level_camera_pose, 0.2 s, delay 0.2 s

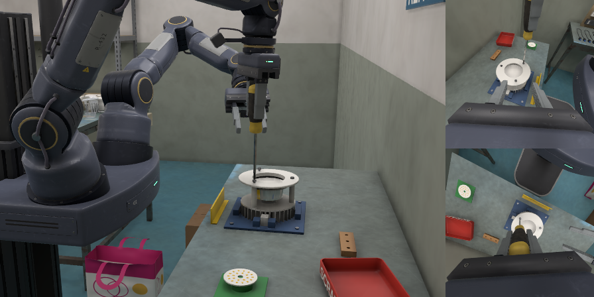R 68 167 993, -4 100 -2, -34 0 94, 29. L 69 232 1150, 7 57 -82, -100 0 -9, 52. Base. Camera 415, 0 24 97, 100 0 0
R517542498496600498466500594029 L517558537507557418400500491052 B500500500

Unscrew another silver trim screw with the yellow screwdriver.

R517541498497600502556500583000 L517558538
